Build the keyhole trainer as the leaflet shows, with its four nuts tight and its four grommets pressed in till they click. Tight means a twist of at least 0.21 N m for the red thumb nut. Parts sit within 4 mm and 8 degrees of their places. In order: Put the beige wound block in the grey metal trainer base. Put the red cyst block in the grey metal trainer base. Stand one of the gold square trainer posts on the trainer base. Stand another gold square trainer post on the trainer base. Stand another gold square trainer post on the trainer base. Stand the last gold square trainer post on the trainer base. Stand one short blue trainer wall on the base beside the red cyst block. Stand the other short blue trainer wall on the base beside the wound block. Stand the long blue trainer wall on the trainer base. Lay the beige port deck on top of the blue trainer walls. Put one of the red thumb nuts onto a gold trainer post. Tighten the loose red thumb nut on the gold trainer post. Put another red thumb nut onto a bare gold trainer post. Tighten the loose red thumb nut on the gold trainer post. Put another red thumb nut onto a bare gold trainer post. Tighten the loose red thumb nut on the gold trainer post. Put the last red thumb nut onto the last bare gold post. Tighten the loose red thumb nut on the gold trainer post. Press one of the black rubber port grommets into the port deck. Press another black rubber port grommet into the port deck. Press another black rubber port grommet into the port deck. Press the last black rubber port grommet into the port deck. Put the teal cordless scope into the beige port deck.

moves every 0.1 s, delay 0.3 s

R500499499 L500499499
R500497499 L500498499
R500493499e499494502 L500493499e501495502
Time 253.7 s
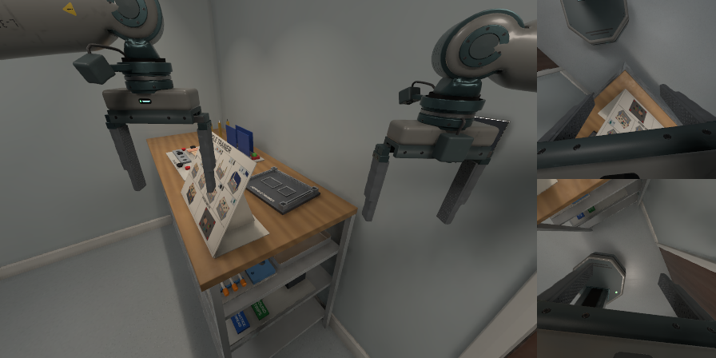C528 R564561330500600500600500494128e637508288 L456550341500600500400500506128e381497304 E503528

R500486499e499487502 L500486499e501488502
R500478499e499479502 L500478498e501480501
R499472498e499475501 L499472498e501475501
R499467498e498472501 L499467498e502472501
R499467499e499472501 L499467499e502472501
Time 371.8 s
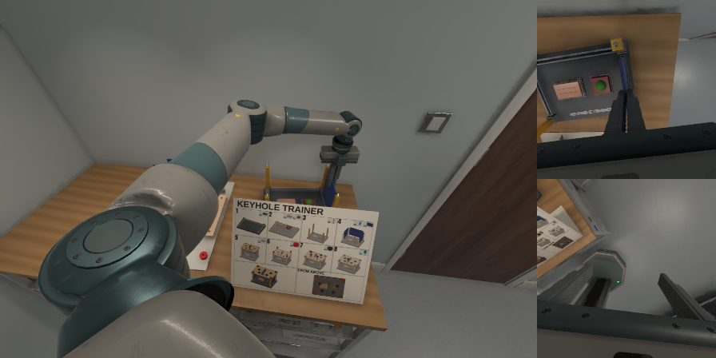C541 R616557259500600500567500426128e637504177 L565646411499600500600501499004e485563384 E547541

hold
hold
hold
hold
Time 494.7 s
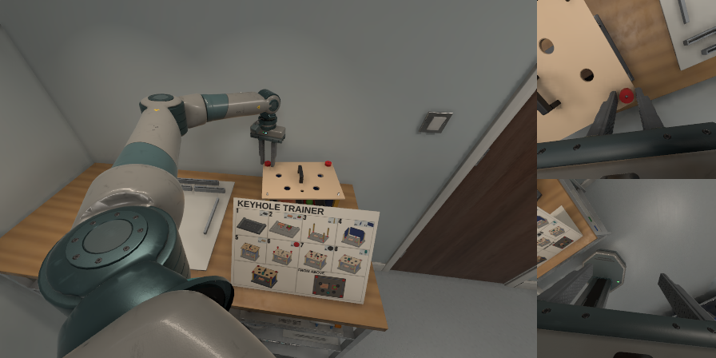C541 R616557259500600500567500426128e638505178 L500635434500600499408500538035e433558382 E547541

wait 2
L499490498
L497482496
L489479488501497500500
L479484477500493500500
L468493466500484500500
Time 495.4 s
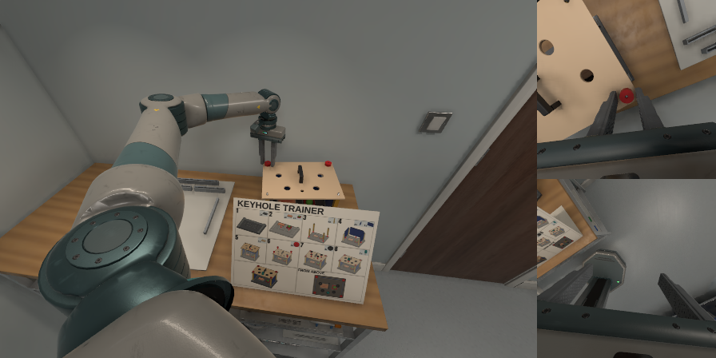C541 R616557259500600500567500426128e638505178 L500634434500600499408500539035e433557382 E547541

L459501458500476500500
L454508453500468500500
L452512450500464500504
L452515449499461500500
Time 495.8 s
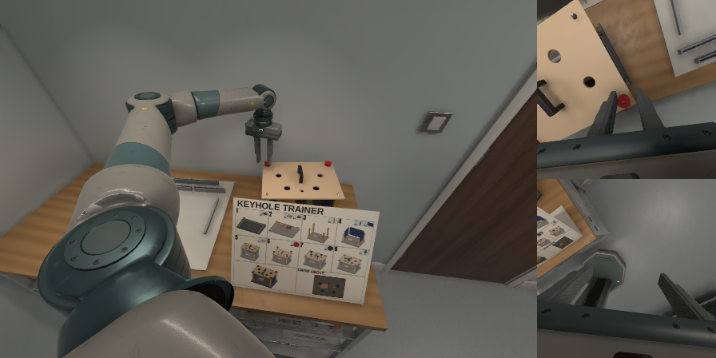C541 R616557259500600500567500426128e638505178 L493630427500600500404500529035e420556378 E547541

L451517449499461500500
L452518450499460500500
L451518450499460500500
L452519450499461499500
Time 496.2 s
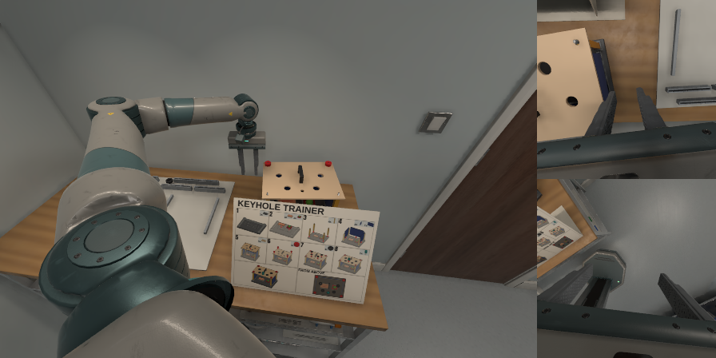C541 R616557259500600500567500426128e638505178 L479634412500600501400500490039e403556369 E547541

L452520450499461499500
Re501500502 L453521450499461500500e461492459
L453521450499460500500e462494458
L454522451500460500500
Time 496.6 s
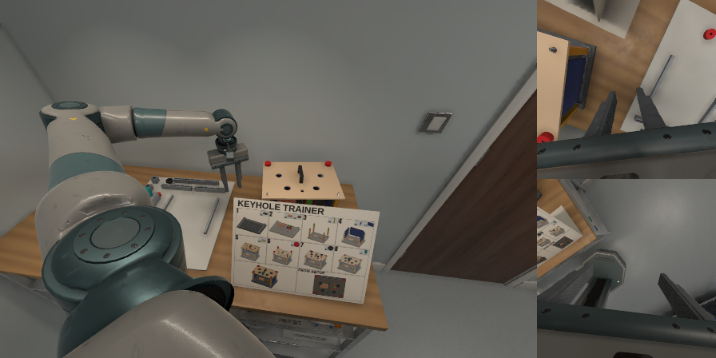C541 R616557259500600500567500426128e638505178 L463641397500600501414500449039e388553356 E547541

L453523451500460500500
L453524451500461500500
L454524452500461500500
L454526452499462500500e474491456
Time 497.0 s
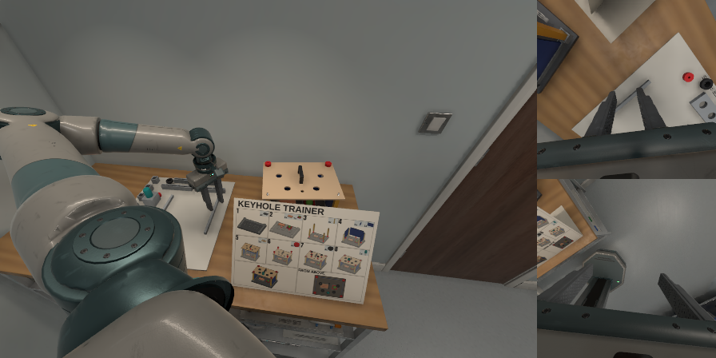C541 R616557259500600500567500426128e639505178 L448649382500600500444500417039e376551343 E547541

L455527454499464500500e478495458
L458529456500472500500e481497461
L462530460500481500500e485498467
L471528468
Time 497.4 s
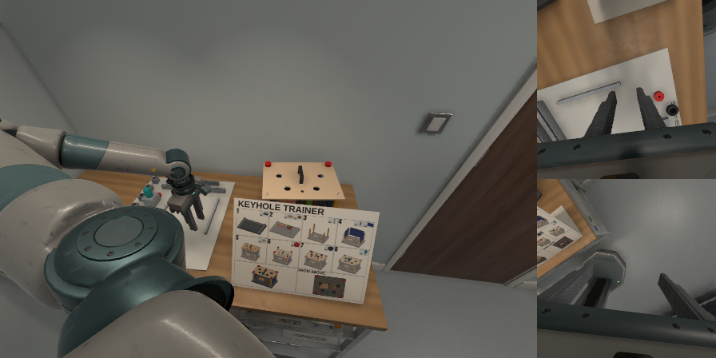C541 R616557259500600500567500426128e639505178 L433657368500600500484500401039e368548329 E547541

L479525477
L488517487
L494509493
hold
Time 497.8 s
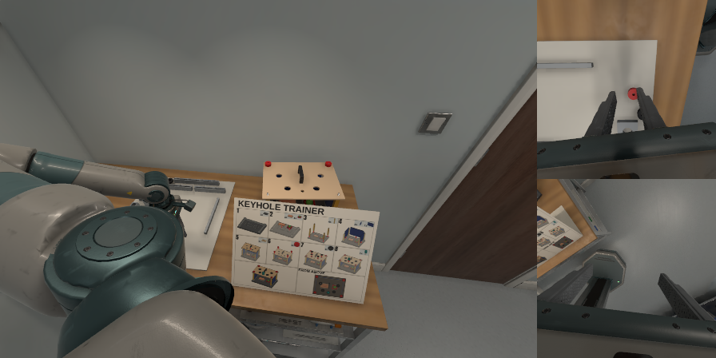C541 R616557259500600500567500426128e639505179 L421667356500600500505500400039e364547321 E547541

hold
hold
hold
hold
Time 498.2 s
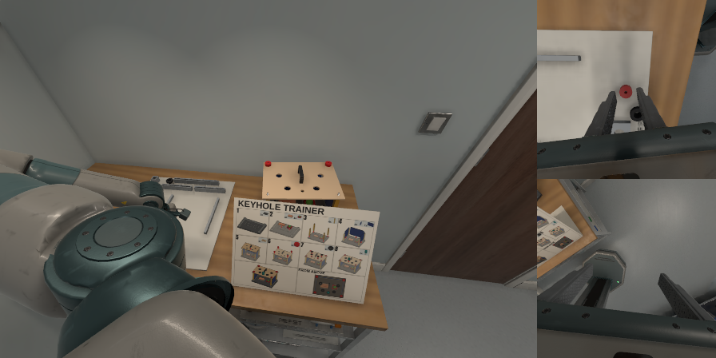C541 R616557259500600500567500426128e639505179 L419670354500600500505500400039e364547320 E547541

hold
L500500500
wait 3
L499503499
L499506500
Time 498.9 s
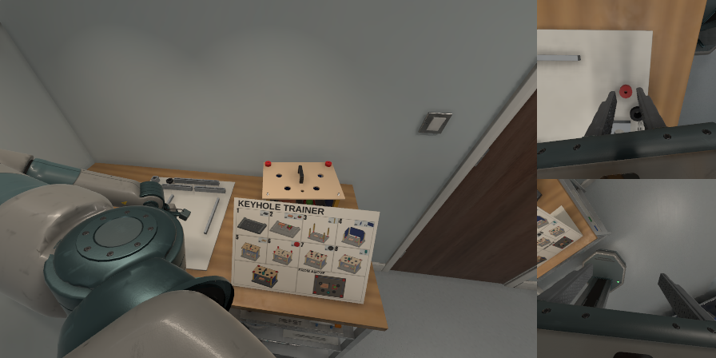C541 R616557259500600500567500426128e639505179 L419670354500600500505500400039e364548321 E547541

L499510500
L500512500501500499500
L500513499
L500512498
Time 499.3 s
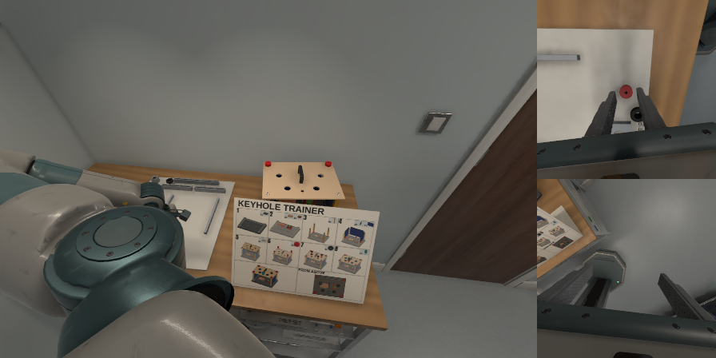C541 R616557259500600500567500426128e639505179 L419672354500600500505500400039e365548322 E547541

L500509499
hold
L500502499
hold
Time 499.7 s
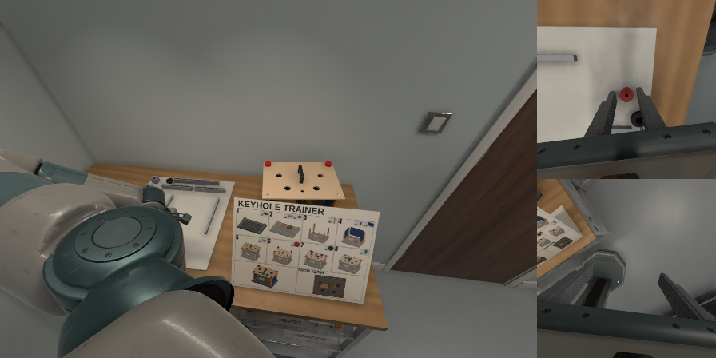C541 R616557259500600500567500426128e639505178 L419676354500600500505500400039e365550324 E547541

hold
hold
L500499499500500500460
hold
hold
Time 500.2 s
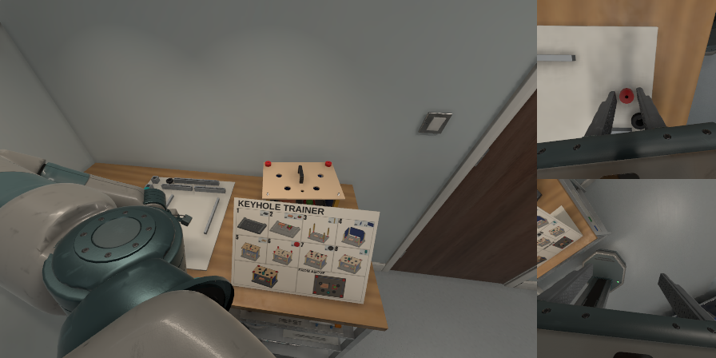C541 R616557259500600500567500426128e639505179 L419677354500600500505500400039e366550324 E547541

hold
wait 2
L500489499e498498494
L502477500500499500500e495495487
L509463507500495500500
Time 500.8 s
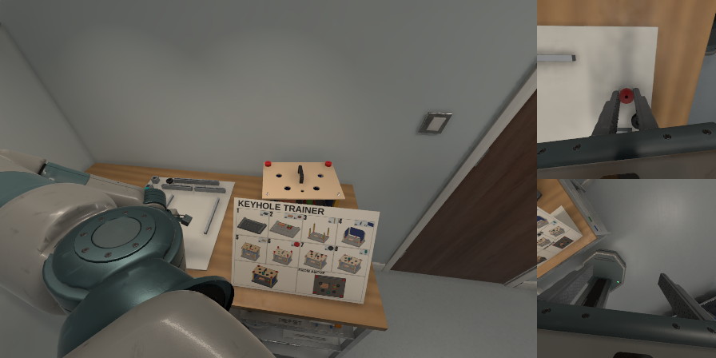C541 R616557259500600500567500426128e639505178 L419677354500600500505500400026e366550324 E547541

L518454515500491500500
L529452525500483500500
L538453532500476500500e508506519
L546457535500470500500e515512532
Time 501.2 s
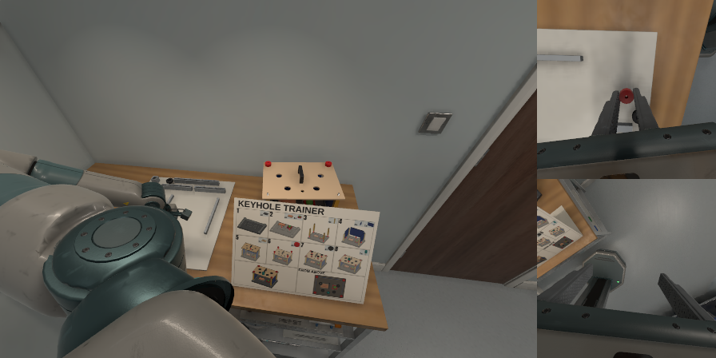C541 R616557259500600500567500426128e639505179 L421668357501600500510500400026e364548321 E547541

L551460537500466500500e521516541
L555463536500464500500e526514548
L558466535500464500500e531513552
L560468532500464500500e536510555
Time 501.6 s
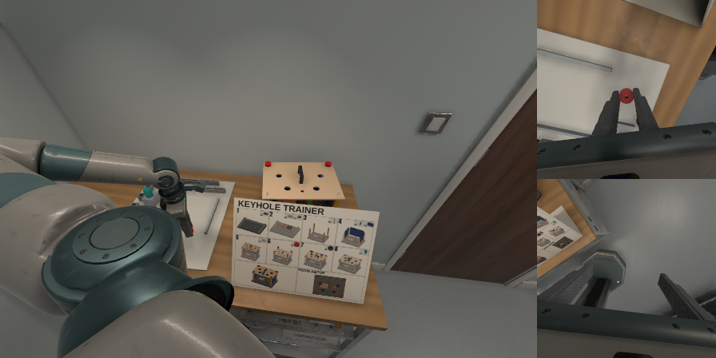C541 R616557259500600500567500426128e639505179 L435654367500600500538500408026e368550329 E547541

L561470531500464500500e540508555
L563471529500464500500
L565472527501464500500
L566473524501463500500
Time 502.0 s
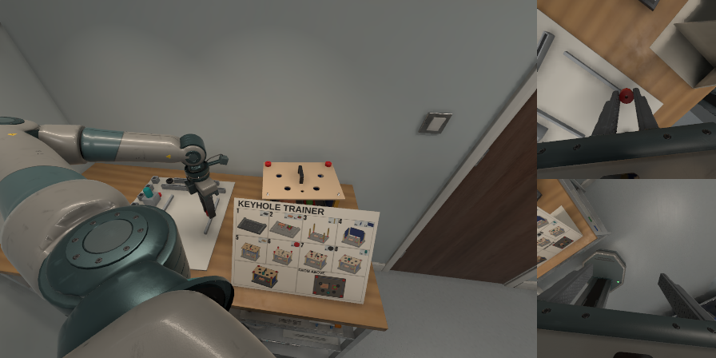C541 R616557259500600500567500426128e639505178 L453644378500600500572500430026e378554345 E547541

L567474522501463500500
L568475520500463500500
L569476517500464500500
L570476515500464500500
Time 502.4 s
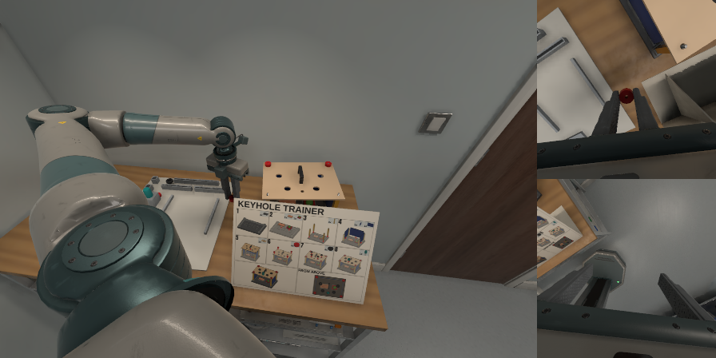C541 R616557259500600500567500426128e639505178 L474636387500600500593500464026e394555361 E547541

Re500500501 L571477513501464499500e565493537
L572478510501464499500
L572479507501464499500
L572480504501464500500
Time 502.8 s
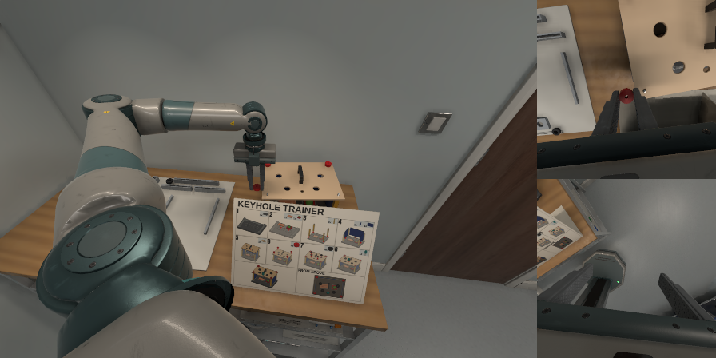C541 R616557259500600500567500426128e638505178 L496629392500600500600500504026e413554375 E547541

L573481502500463500500
L574482500500463500500
L574483497500464499500e573489513
Re500499501 L573484494501467499500e574490509
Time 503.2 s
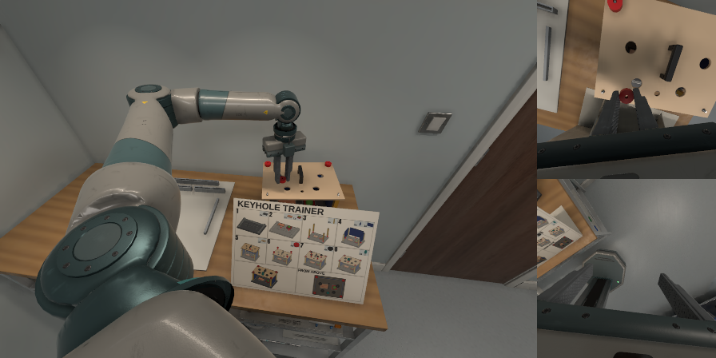C541 R616557259500600500567500426128e638505178 L519622395500600500591500542026e435551383 E547541

L573486491501472499500e572490505
L571489488501480500500
L566494486501487500500
L554501486
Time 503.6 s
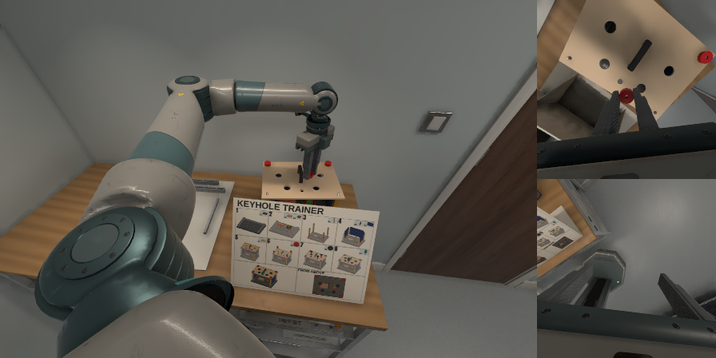C541 R616557259500600500567500426128e638504178 L542617394500600500569500573026e457548387 E547541

L540506488
L523506492
L511503496
L503501498500500499500
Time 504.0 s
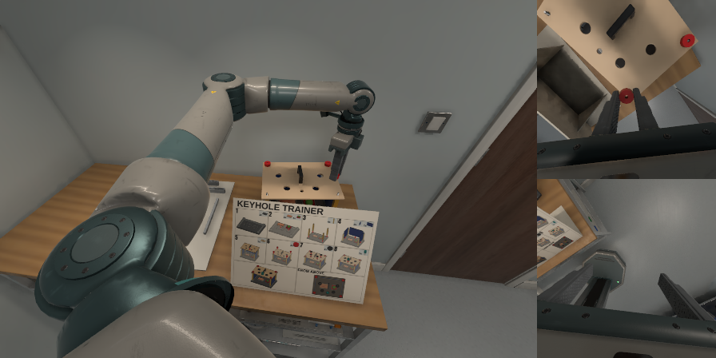C541 R616557259500600500567500426128e637504178 L561617390499600500560500580026e476547386 E547541

hold
hold
hold
L500505499
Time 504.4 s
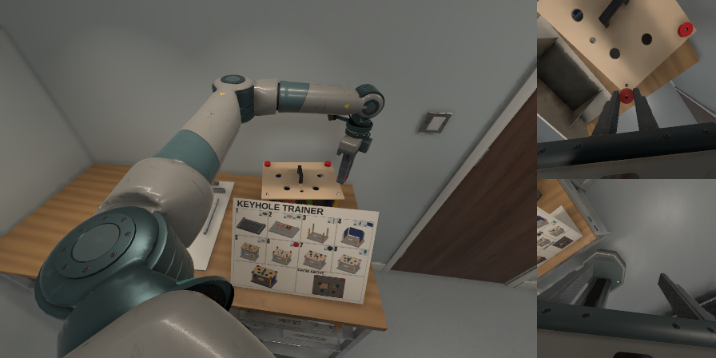C541 R615557259500600500567500426128e638504177 L564618389500600500560500580026e479548386 E547541

L500513498
L500523498
L499530499
L499531499
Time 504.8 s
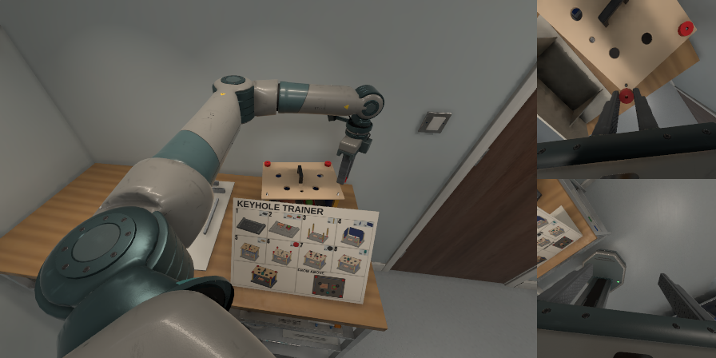C541 R616557259500600500567500426128e638504178 L564620389500600500560500580026e479549386 E547541

L499529499
L499521499
L499514499
L499508499
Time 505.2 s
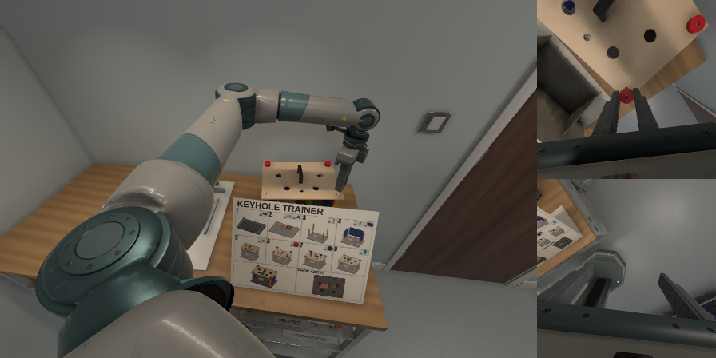C541 R616557259500600500567500426128e638504177 L564629389500600500560500580026e479554386 E547541

L499505499
L499503499
L499503499
hold
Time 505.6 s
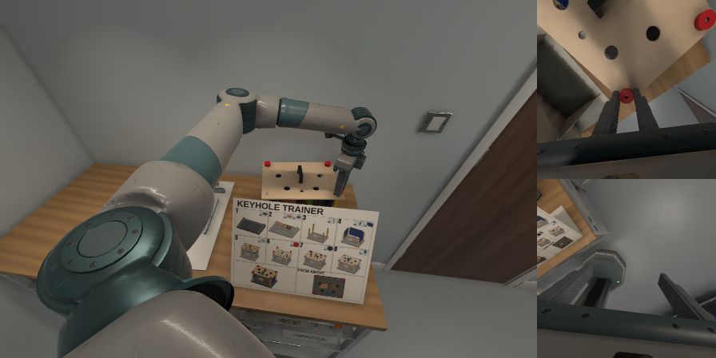C541 R616557259500600500567500426128e638504177 L564634389500600500560500580026e479556386 E547541

hold
hold
hold
L499501499
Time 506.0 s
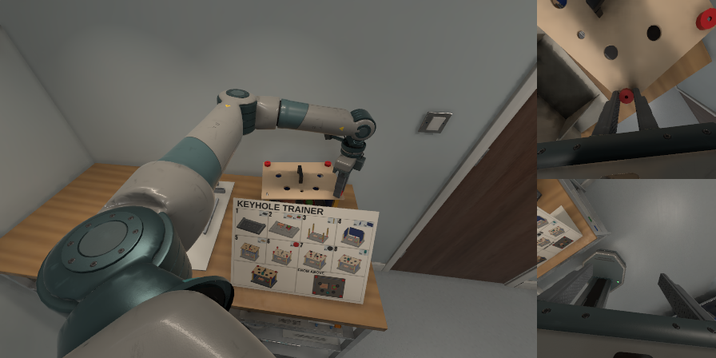C541 R616557259500600500567500426128e638504177 L564635389500600500560500580026e479556386 E547541

L499503499500504500500
L499503499500523500500
L500502499500544500500
L500501499500561500500e504500499
Re501500502 L500501499500569500500
L499501499499573500500e503498500
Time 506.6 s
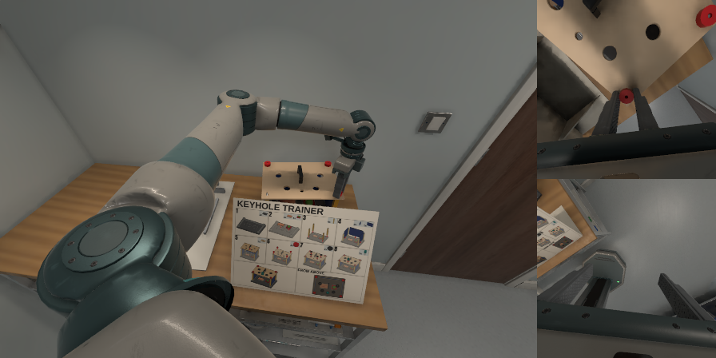C541 R616557259500600500567500426128e638504178 L564635389500600500570500572026e480557386 E547541

Re500503502 L499501499499574500500
Re500500502 L499501499499574500500e502500500
L499501499500574499500
L499500499500574499500
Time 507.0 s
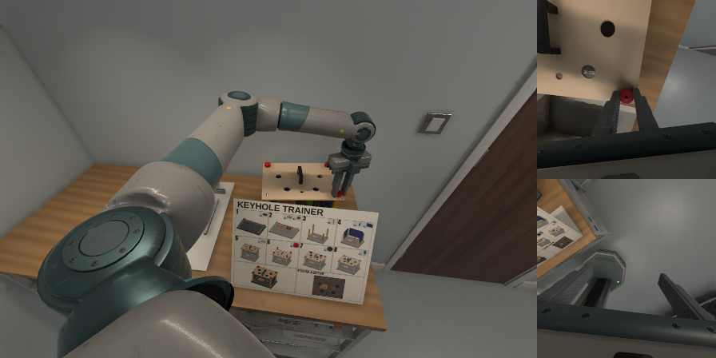C541 R616557259500600500567500426128e638504178 L565635389500600500600500506026e480555386 E547541

L499500499500574500500
L499500499500574500500
L499500499499574500500
L499500499499574500500e503499500
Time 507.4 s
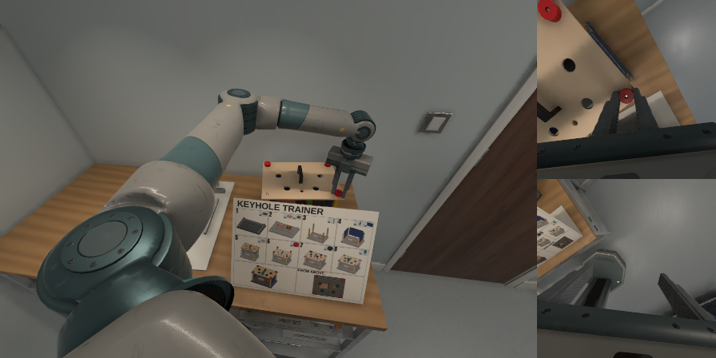C541 R616557259500600500567500426128e638504178 L565636389500600500572500431026e480556386 E547541

Re501501502 L499500499500574500500
L499500499500574500500
L499500499500574500500
L499500499500574500500
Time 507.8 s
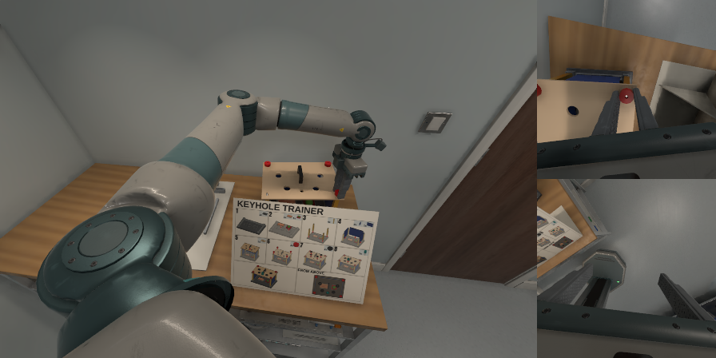C541 R616556259500600500567500426128e637504178 L565635389500600500499500400026e480555386 E547541

L499500499500574500500
L499500499500574500500
L499500499500574500500
L499500499500574500500
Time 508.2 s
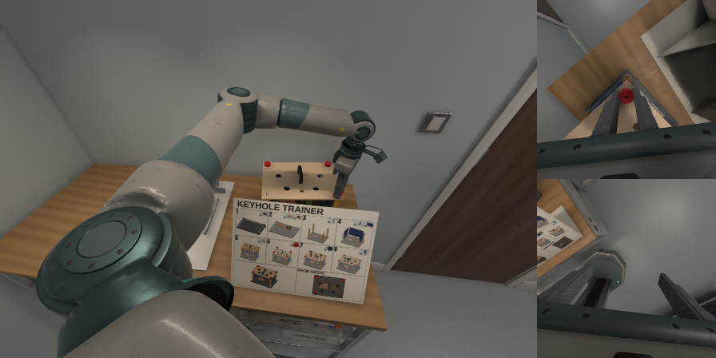C541 R616557259500600500567500426128e638504178 L565636389500600500426500432026e480555386 E547541

L499500499500574500500
L499500500500574500500
L499500500500574500500
L499500499500574500500
